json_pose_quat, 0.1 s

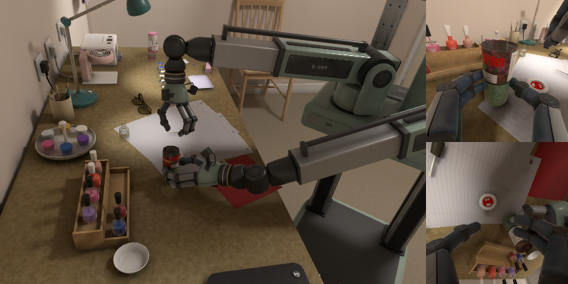R 466 -570 103, 19 19 -96, 12 97 21, 52, tips 0 -35 137, 12 34 135, -12 34 135. L 547 -513 44, 22 -95 -22, -97 -22 0, 39, tips 0 28 144, 12 -28 146, -12 -27 146. Camera 1099 -67 656, -70 -41 -58, -55 83 8
{"right": {"position": [0.466, -0.570, 0.103], "rotation": [0.088, 0.071, 0.988, 0.101], "gripper": 0.052, "thumb": [0.000, -0.035, 0.137], "index": [0.012, 0.034, 0.135], "middle": [-0.012, 0.034, 0.135]}, "left": {"position": [0.547, -0.513, 0.044], "rotation": [0.388, 0.612, -0.487, 0.487], "gripper": 0.039, "thumb": [0.000, 0.028, 0.144], "index": [0.012, -0.028, 0.146], "middle": [-0.012, -0.027, 0.146]}}

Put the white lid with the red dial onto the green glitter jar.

{"right": {"position": [0.462, -0.570, 0.098], "rotation": [0.033, -0.124, 0.991, 0.029], "gripper": 0.055, "thumb": [0.000, -0.036, 0.134], "index": [0.012, 0.036, 0.135], "middle": [-0.012, 0.036, 0.135]}, "left": {"gripper": 0.024, "thumb": [0.000, -0.003, 0.131], "index": [0.012, -0.002, 0.137], "middle": [-0.012, -0.003, 0.137]}}
